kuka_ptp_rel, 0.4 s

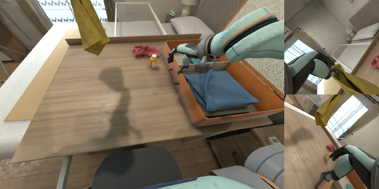R joints 133 95 -107 141 87 -59 80, 444 -190 183, 16 6 -98, 92 34 18, 48, tips 13 9 104, 18 69 105, 3 70 105. L joints 108 47 -36 70 89 -99 56, 663 131 414, 36 -10 -93, -90 24 -37, 2, tips 14 -34 103, 18 -50 105, 4 -48 104. Torso joints 191. Base. Head -9 46. Camera 170 -13 428, 54 -10 -84, -15 -99 3

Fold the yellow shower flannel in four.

R: GRIP(48.0)
L: GRIP(0.0)
